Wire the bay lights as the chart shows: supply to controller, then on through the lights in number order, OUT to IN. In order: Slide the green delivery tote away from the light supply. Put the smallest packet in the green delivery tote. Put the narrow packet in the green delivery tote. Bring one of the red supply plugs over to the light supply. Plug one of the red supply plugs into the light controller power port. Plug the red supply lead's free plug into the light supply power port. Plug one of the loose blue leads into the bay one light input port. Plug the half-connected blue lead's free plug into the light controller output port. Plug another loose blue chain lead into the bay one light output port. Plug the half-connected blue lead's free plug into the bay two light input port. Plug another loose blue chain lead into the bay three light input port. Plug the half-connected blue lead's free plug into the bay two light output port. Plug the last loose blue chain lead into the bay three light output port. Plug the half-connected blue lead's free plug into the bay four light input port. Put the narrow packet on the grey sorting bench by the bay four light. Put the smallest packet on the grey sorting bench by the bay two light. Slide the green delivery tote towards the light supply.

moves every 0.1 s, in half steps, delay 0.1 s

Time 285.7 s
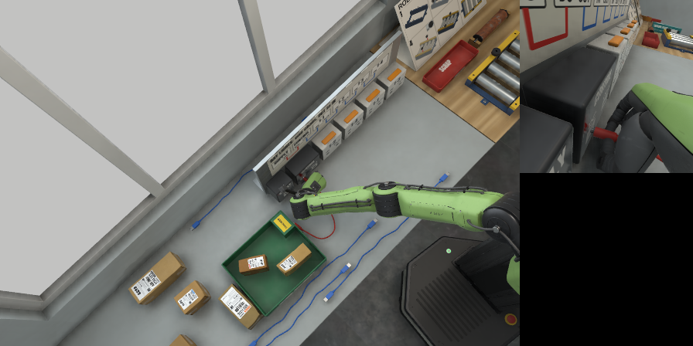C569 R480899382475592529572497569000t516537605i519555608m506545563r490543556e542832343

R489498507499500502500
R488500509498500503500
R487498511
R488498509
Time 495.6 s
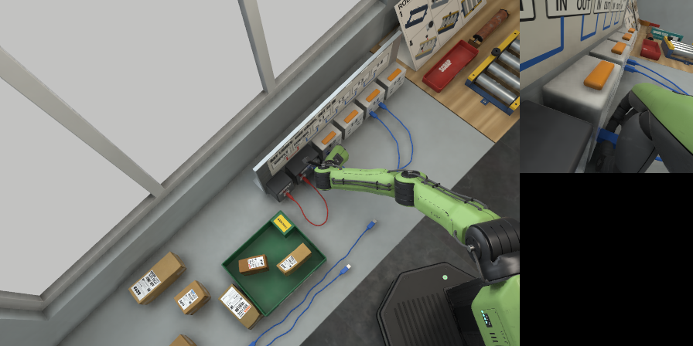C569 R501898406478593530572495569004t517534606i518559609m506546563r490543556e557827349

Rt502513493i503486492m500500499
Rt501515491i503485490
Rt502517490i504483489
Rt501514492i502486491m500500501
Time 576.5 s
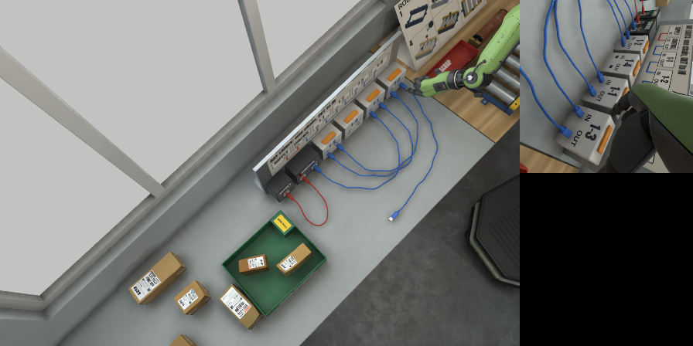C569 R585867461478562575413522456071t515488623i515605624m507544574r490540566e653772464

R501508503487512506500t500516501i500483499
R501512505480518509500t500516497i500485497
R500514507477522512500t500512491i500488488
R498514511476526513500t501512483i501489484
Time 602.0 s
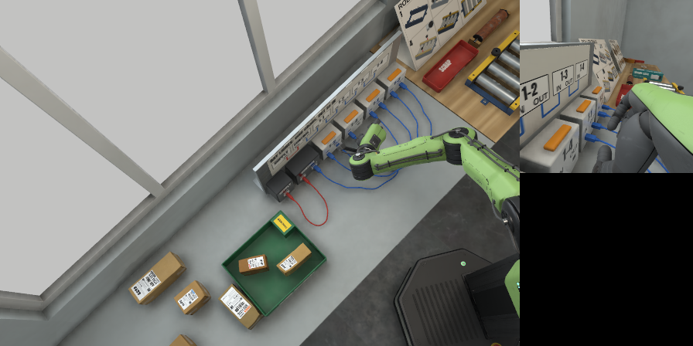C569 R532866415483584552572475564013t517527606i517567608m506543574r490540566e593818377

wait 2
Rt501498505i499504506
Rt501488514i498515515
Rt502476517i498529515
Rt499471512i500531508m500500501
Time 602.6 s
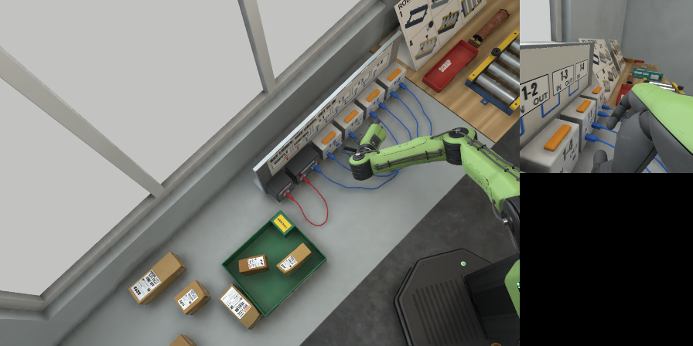C569 R532866415483584552572475564035t518515620i515585623m506543574r490540566e593818377

Rt499473503
Rt497485499i500508499
Rt498493498
hold
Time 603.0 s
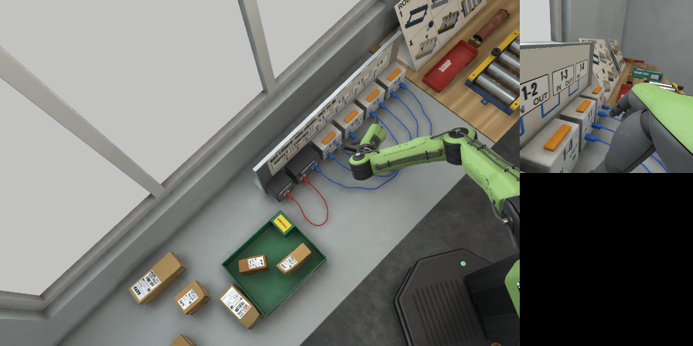C569 R532866415483584552572475564071t516488623i515605624m506543575r490540566e593818377

Ri500501500
hold
hold
R494506499499492502500t500507501i500496501
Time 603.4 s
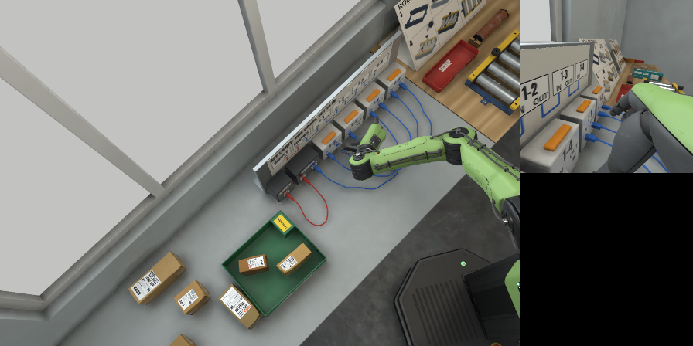C569 R532866415483584552572475564071t515488623i515605624m506543575r490540566e593818377

R489510496498484503500t500514501i500489501
R481516489495476504500t500513501i500488501
R476518481494470506500t500504501i500496501m500500499
R475518476492466505500t501518500i501483500m500500497r500501498
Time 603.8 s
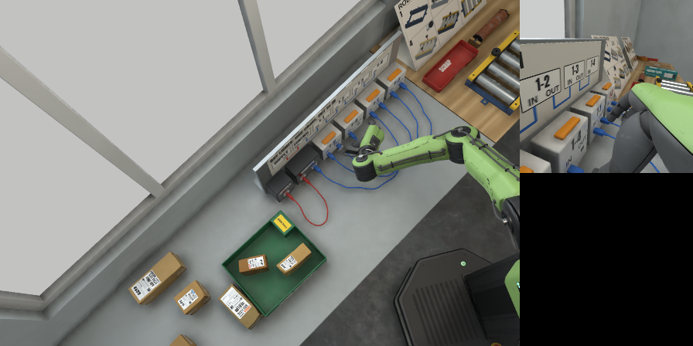C569 R528869413473585546562479576052t515501625i515593626m506543574r490540566e596818378

R474516470492466505500t500504500i500498500m500501500r500501500
R474514466492466505500t501516499i501486499m500500499r500500499
R478512463492466505500t499492500i499507499m500500502r500499501
R479510462492464505500t499492500m500500501
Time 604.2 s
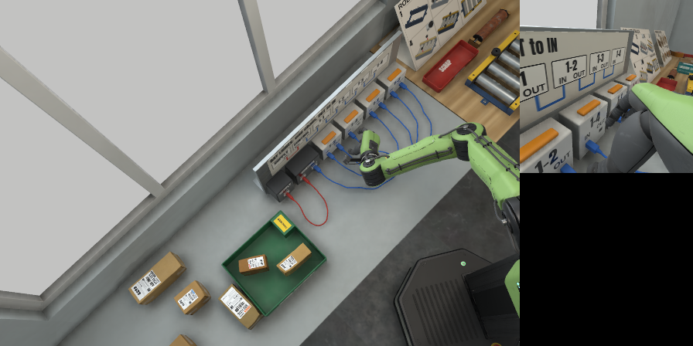C569 R522872406461586533542485589035t516513625i516582626m506543573r490540565e601816380

R478510459492466505500r500500501
R479508457491466504500t500496499
R480506455492466502500
R483504458493468503500
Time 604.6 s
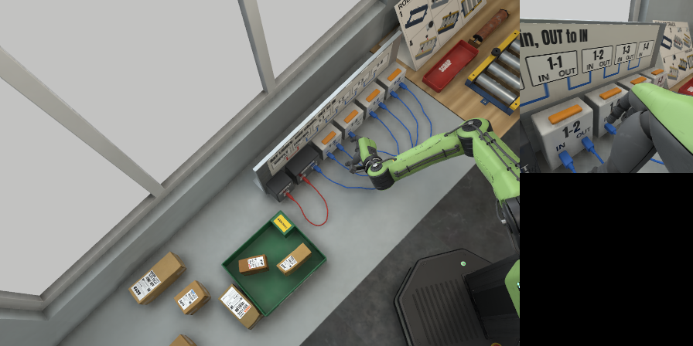C569 R518873397452586518519491598049t515503624i515590626m506544574r490540566e604814382

R487504464493474503500
R491502472495480504500
R493500480496486502500
R496500488
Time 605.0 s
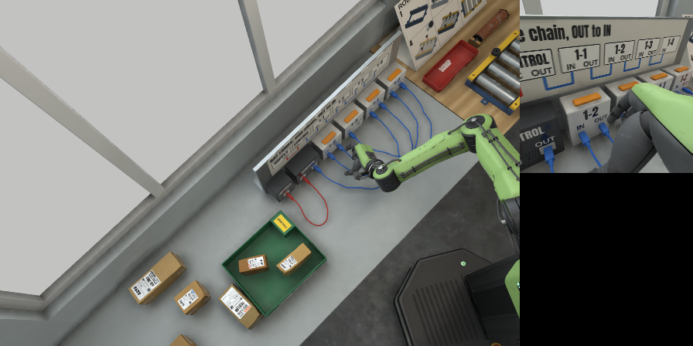C569 R515874391448585507505494600049t515503624i515590626m506544574r490540566e606812383

R499502495
hold
hold
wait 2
R500500500
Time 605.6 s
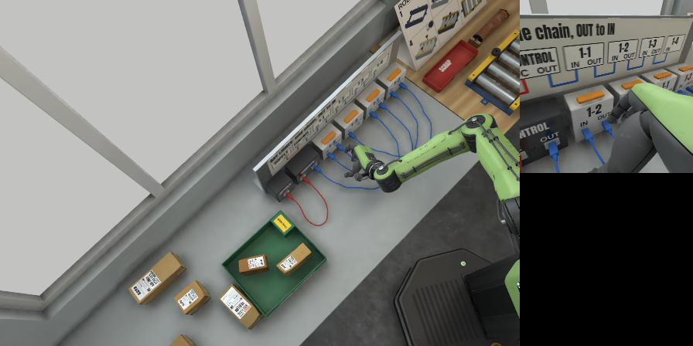C569 R515874390448585506504495600049t515503624i515590626m506544574r490540566e606812383

R499500502
hold
R500500500
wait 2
B500500503
B501500513
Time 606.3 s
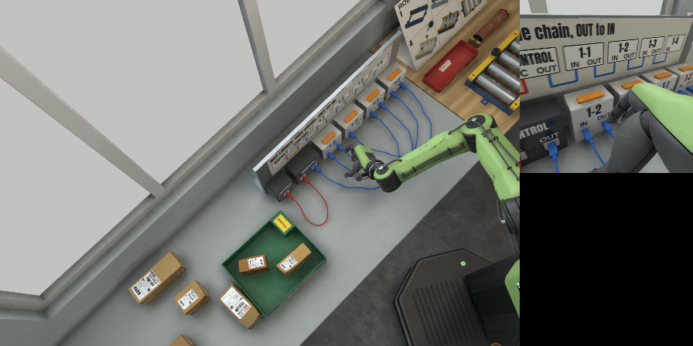C569 R515874390448585506504495600049t515503624i515590626m506544574r490540566e606812383

B503500529
R497500498 B504500544
B505500557
R496500495 B506500566
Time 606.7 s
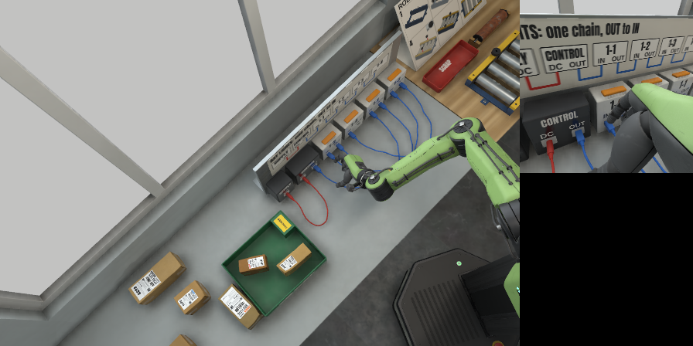C569 R501874375448585500493495600049t515503624i515590626m506544574r490540566e593812379

B507500573
B507500577
B507501578
B506501574
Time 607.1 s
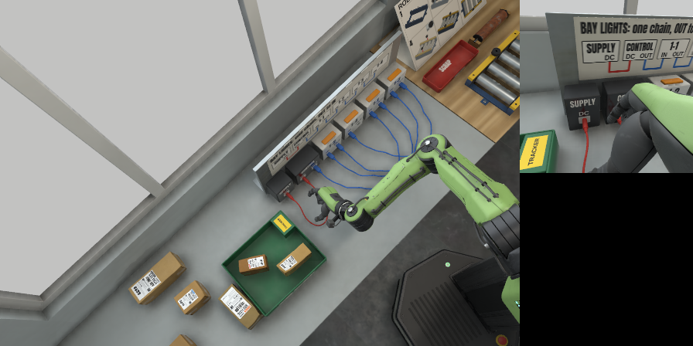C569 R480874343449585489472495596049t515503624i515590626m506544574r490540566e569813366

B506500568
B505500558
B504500547
R502500501 B503500533
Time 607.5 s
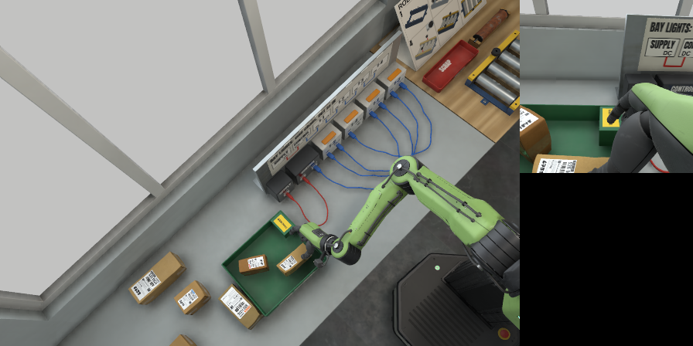C569 R469874315452586481456495589049t515503624i515590626m506544574r490540566e552813352

B502500518
R502500504
hold
hold
